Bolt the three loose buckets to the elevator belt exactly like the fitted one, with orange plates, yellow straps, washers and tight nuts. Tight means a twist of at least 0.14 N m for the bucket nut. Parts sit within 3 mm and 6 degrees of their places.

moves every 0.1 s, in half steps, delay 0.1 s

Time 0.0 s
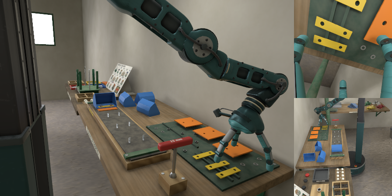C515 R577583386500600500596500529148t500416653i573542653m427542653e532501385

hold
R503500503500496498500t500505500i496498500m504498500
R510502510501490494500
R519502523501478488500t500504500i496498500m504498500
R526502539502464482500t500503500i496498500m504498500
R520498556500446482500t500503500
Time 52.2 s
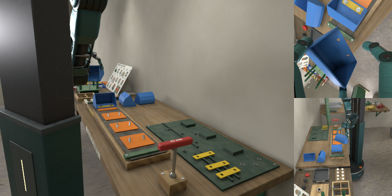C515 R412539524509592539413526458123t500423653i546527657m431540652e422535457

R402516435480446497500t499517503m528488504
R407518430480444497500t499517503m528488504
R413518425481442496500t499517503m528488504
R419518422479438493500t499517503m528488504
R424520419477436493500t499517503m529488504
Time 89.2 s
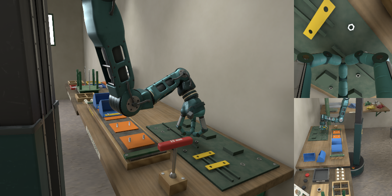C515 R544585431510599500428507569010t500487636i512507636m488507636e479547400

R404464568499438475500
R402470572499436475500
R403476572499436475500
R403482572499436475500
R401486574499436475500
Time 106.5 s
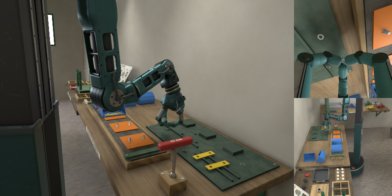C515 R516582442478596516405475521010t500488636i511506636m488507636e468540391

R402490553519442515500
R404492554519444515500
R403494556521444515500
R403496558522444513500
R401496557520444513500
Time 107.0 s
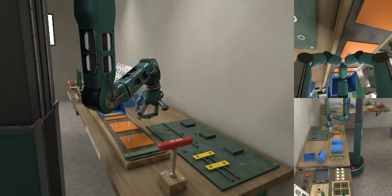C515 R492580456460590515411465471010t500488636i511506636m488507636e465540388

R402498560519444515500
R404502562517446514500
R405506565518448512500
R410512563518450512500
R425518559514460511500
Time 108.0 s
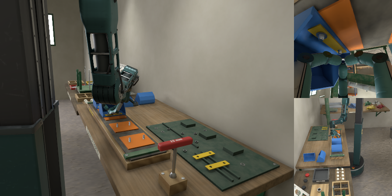C515 R451585483440580497465470411010t500488636i511506636m488507636e468538404

hold
R503506503
R507510506500500498500
R505510505
R503510503
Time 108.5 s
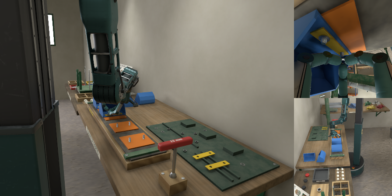C515 R452586484440580497464470411010t500488636i511506636m488507636e468538405

hold
hold
hold
R498502500
R498504500
R498506500
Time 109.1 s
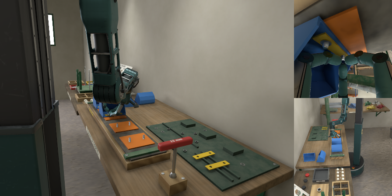C515 R452587484440580497464470411010t500488636i511506636m488507636e468538405

hold
R498502500
R498502500
R496502499
R496500499
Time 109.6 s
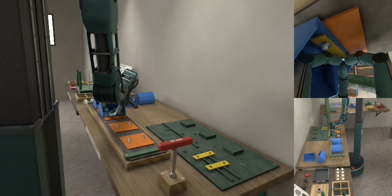C515 R451588484440580497464470411010t500488636i511506636m488507636e468538405

hold
R496500499i499500500m502498499
Rt500501500m501499500
Rt500499500i501500500m499500500
Rt500498500i501501500m498501500
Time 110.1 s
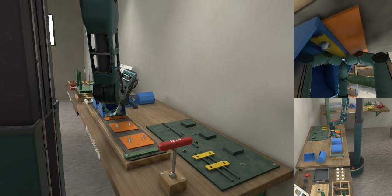C515 R451588484440580497464470411010t500488636i511507636m488507636e468538405

Rt500498500i502501500
Rt500498500i502501500m497502500
hold
hold
Rm497502501
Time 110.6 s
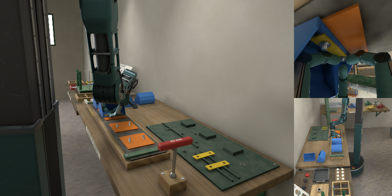C515 R451588484440580497464470411014t500485636i514508636m487508635e468538405

Rt500499500m496502502
hold
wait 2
Rm496502503
R499494496t500499501
R503486488m496503502
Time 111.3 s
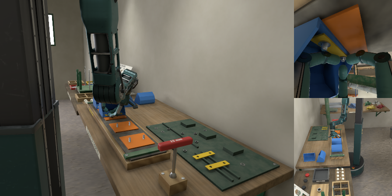C515 R451588484440580497464470411015t500485635i514508636m486508635e468538405

R507470477500502502500t500495501i504502500m492505502
R516454467499506504500m491505501
R533448464494520515500m498501500
R555452465489542532500m502499499
R572462471485560546500m504498499
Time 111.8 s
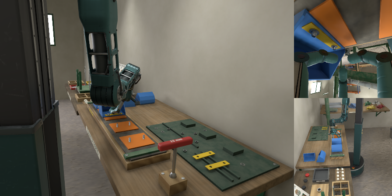C515 R455579478436577501459467415027t500480637i517510636m478513638e468539399

R577476477484570552500
R576486480483572556500
R574492482485572558500
R572496482485572558500
R571500483485572558500
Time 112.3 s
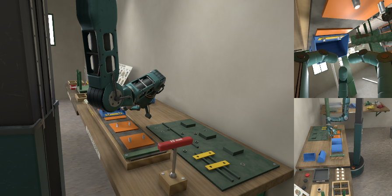C515 R476571472420538546443428460025t500479637i518510636m482511637e467540390

R569500485485572558500
R569502487484572560500
R566502488486570560500
R566502490488570563500
R566504490488570563500
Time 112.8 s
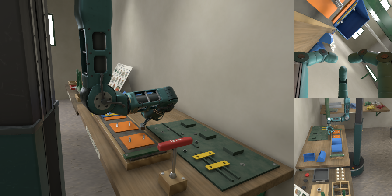C515 R494571469449511585475403497025t500479637i518510636m482511637e463540386

R565504492490568563500
R565504494491568566500
R565504494491568568500
R565504494493568568500
R564506496495566569500
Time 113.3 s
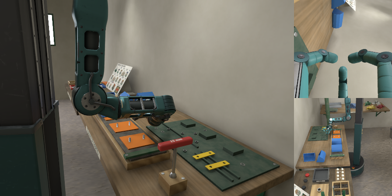C515 R514571468507506600538408503025t500479637i518510636m482511637e457539384

R566506497497566569500
R568504497499564569500
R568506499498564571500
R568506499500564572500
R568508499504562573500
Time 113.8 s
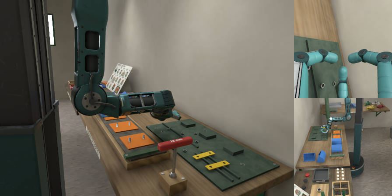C515 R533573466553530579579448467025t500479637i518510636m482511637e459539384

R570510498506560573500
R570512498507560576500
R572512498509560576500
R572514498511560576500
R572518498512558574500
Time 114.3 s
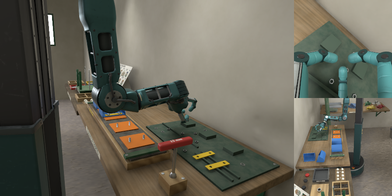C515 R553577465556567549563505422025t500479637i518510636m482511637e473539392

R573522496516556573500
R573526496518556574500
R566532497517550568500
R554536496516542555500
R538536496514530538500
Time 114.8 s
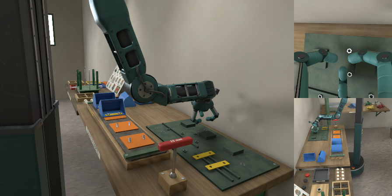C515 R573585464520589541494542410025t500479637i518510636m482511637e501530401

R519532498508516520500
R506522499502506509500
R500508500500502502500
hold
hold
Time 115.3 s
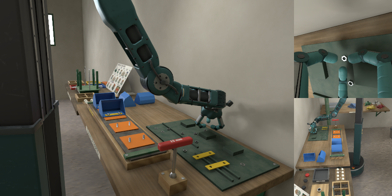C515 R577591463511589543477545414025t500479637i518510636m482511637e507527402

hold
R496508509500498500500
R492518517500494500500
R492526519
R495530513500496500500
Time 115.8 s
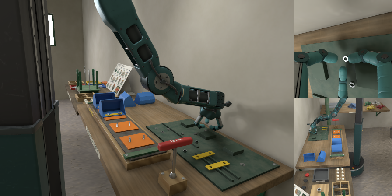C515 R575594466510589544480545413025t500479637i518510636m482511637e508526404

R496526507
R500516502
R500510500
hold
hold
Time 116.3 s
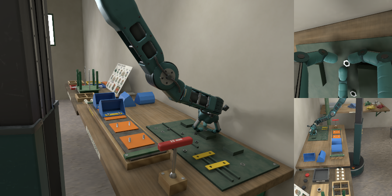C515 R575598467510589544481545413024t500479637i517510636m482510636e512524406

Rt500503500i499499501m501499501
Rt500505500i497498501m503498501
Ri497498501
R498504500t500504500i496498501m504498501
Rt500504500i496498501m504498501
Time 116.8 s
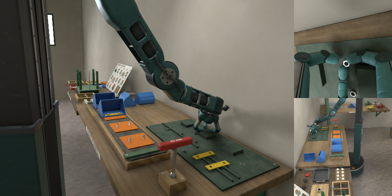C515 R575598467510589544481545413017t500484637i515508636m485509636e512523406

Rt500504500i498499500m501499500
Rt500504500i500500499m499500500
Rt500505500i500500499
Rt500505500
Rt500505500
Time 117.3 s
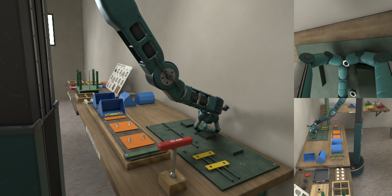C515 R575598467510589544481545413011t500490637i514508636m486508636e512524406

Rt500500499i499499500m501500500
Rt500500498i497498498m503498498
Rt500500498
Rt500501499
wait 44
R498502500
R498496500
R496486499
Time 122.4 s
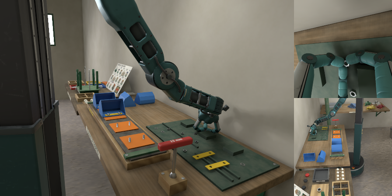C515 R575598467510589544481545413009t500494635i514508636m486508636e512524405

R491470496502496498500
R480458489506490499500
R458456476510482500500
R440462466514476501500
R427474461518472502500
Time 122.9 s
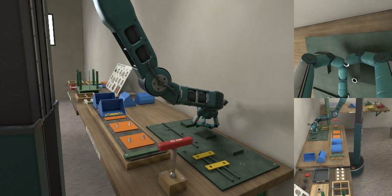C515 R570590465507588548487548413009t500494635i514508636m486508636e504529401

R425484460520468501500
R425498460520468501500
R427508461520468503500
R430524464518470502500
R443536471514474501500
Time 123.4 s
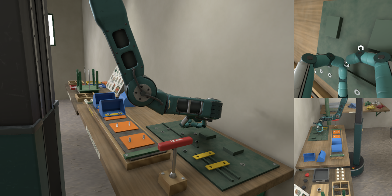C515 R549587455491578562510563423009t500494635i514508636m486508636e494534393

R465538482508484502500
R485532493504494501500
R497524497
R500514500
R500506500t500497501i498499499m502499499
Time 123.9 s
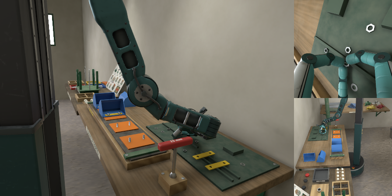C515 R540595450483573566519569430009t500494635i514508636m486508636e496534392

Rt500492502i501500500m499500500
Rt500489501i502501500m498501500
Rt500491501i503502500
hold
Ri501501500
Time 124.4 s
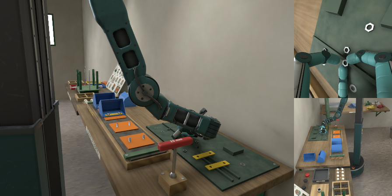C515 R540596450483573566519568429019t500482636i516509636m484509636e497534392

hold
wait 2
R500500502
R499500504t500503500i498499500m502499500
R497500503t500505500i496498500m504498500
Rt500505500i496498500
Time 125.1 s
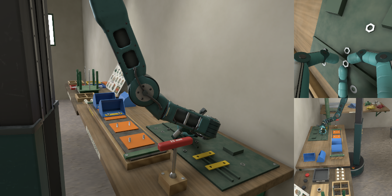C515 R540596451483573566519568429016t500484637i515509636m486508636e496534392

R500500500t500504500i496498500m504498500
Rt500504500i500500499m499500500
Rt500504500i500500499
Rt500504500m500500499
Rt500505500
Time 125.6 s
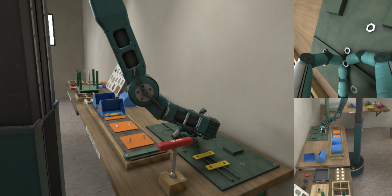C515 R540596451483573566519568429011t500491637i514508636m486508637e496534392

Rt500505500
Rt500500499i498499499m502499499
Rt500500497i496497497m505497497
Rt500500498
Rt500502499i495497497m505497497
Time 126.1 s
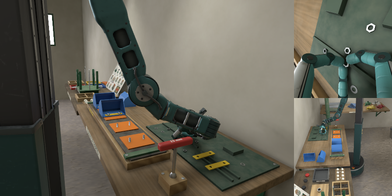C515 R540596451483573566519568429009t500494635i514508636m486508636e496534392

hold
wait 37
R500492500
R498484500500498500500
R493474503495494493500
R488466506491488484500
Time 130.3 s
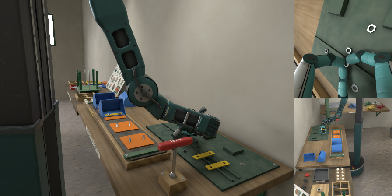C515 R540594451483573566520568430008t500495634i514508636m486508636e495534392

R476462513483474467500
R465460521477462450500
R458462523475450437500
R454468522476442433500
R456474523481436432500
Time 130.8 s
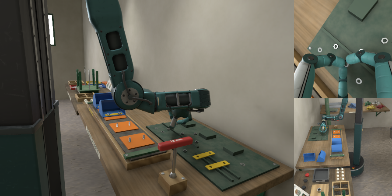C515 R533585454496587549560541431008t500495634i514508636m486508636e483538393

R456478523483434432500
R456480521486432435500
R458484521490428438500
R461486520491426441500
R461488520491424442500
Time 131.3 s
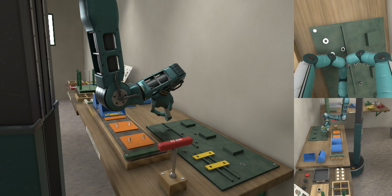C515 R522579460526587542596480483008t500495634i514508636m486508636e473539393

R463490520490424444500
R463490520492422445500
R461492518491420449500
R462494516489418450500
R463494516489418450500
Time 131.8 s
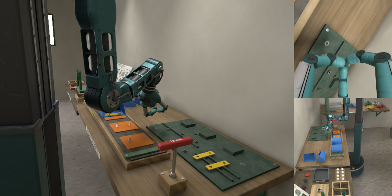C515 R511576466531574559554435553008t500495634i514508636m486508636e466540389

R463494518489418450500
R463494520487418450500
R465496521486418452500
R465496521484418451500
R465496521483420449500
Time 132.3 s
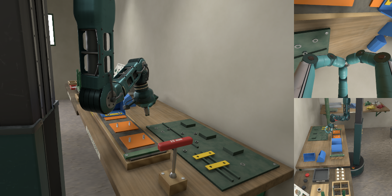C515 R500574472514571569469437571008t500495634i514508636m486508636e464540385

R463496520483422449500
R462498522483422447500
R462500522482424445500
R462500522480426442500
R462500524481426440500
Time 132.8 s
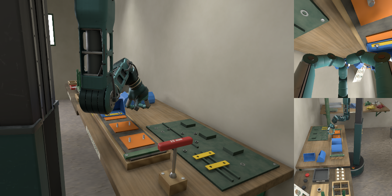C515 R490574478503579561407481530008t500495634i514508636m486508636e465540384

R459502526481430438500
R459506526482432434500
R459508526483436432500
R457512527485438431500
R456514529489442430500
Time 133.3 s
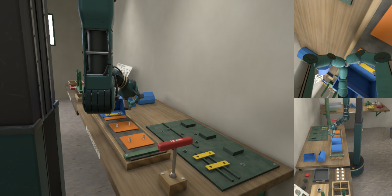C515 R480575484516584551410534472008t500495634i514508636m486508636e465540384

R463520528492452437500
R469526526496464448500
R479526520499476467500
R488520516500488484500
R496512507
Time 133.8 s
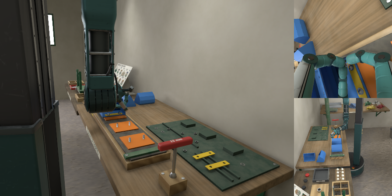C515 R471581491538574556458568440008t500495634i514508636m486508636e465540388

R500504502
hold
R502498500500500500500
hold
hold
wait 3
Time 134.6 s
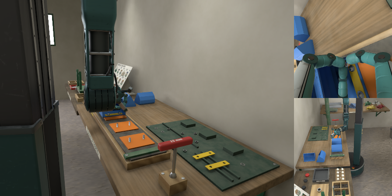C515 R471582492538573556459568439008t500495634i514508636m486508636e465540388

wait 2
R494504499
R485508501
R479512501
R477514503
R483514504
R489514502
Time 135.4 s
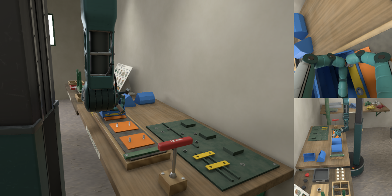C515 R467584493538573556459568439008t500495634i514508636m486508636e464540390

hold
R500502500
hold
hold
hold
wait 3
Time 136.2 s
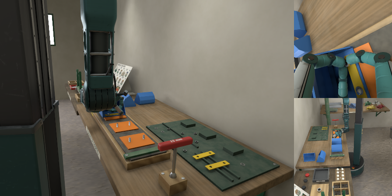C515 R466586493538573556459568439008t500495634i514508636m486508636e463540391

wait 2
R500502500
R500504502
R500506502
R500506500
R498504500i494497497
hold
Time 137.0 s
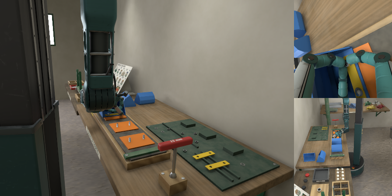C515 R466587493539573556459568439008t500495634i514508636m487508636e463540392

R498504502
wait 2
R500502500i496498497m503498498
Ri498499499m501499499
Rt500499500i501500500m499500500
Rt500498500i501501500m499501500
Rt500497500i502501500m498501500
Rt500497500i502501500m497502500
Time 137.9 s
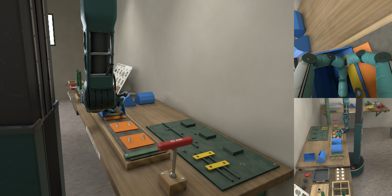C515 R466587493538573556459568439009t500494634i515509637m486508636e463540392

Rt500493501i504502500m496502500
Rt500491502
Rt500492502i501501500m500500501
Rt500495501i498499499
R500500500t500496501i497498499m502499500
